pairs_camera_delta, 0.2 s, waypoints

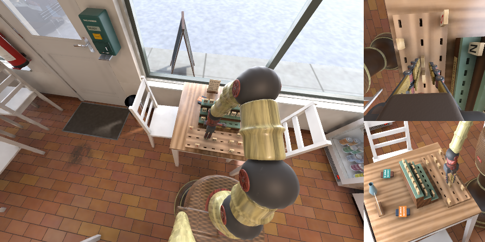R 191 99 1006, 0 51 86, 17 -85 50, 26. Base. Camera 1757, 0 -51 -86

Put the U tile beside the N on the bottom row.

position x=+0 y=+8 z=+4 rotation rx=+0.1 ry=+0.1 rz=+0.3 | base forward=+1 left=+1 turn_left=+0.0
